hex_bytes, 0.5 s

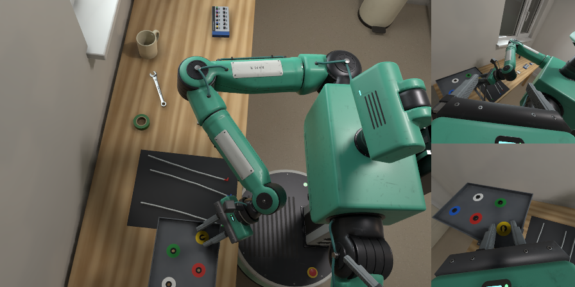R 34 1031 179, -73 60 -33, -41 -1 91, 34. L 258 768 48, -52 35 78, 82 -6 57, 110. Camera 1364, 6 92 39, 100 -6 0

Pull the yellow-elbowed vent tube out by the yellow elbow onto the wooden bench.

7FF7FA7F7800800800FFF800800800800800800000
